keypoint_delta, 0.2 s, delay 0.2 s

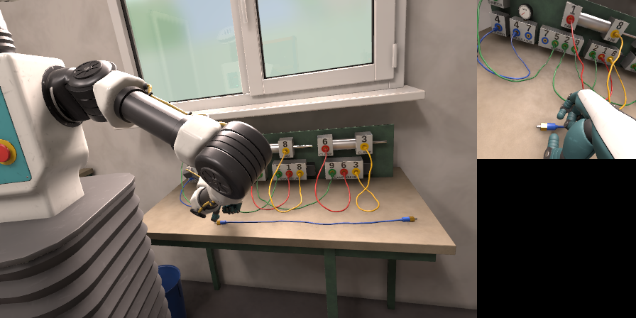R -122 441 817, -30 94 17, 51 1 86, 15, tips 17 26 106, 17 68 108, 7 44 74, -10 40 66, -21 39 59. Base. Camera 478, -4 29 96, 99 14 0

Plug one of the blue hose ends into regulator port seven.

R505528521496499476484498492t500500500i500500500m500500500r500500500l500501499 B500500500
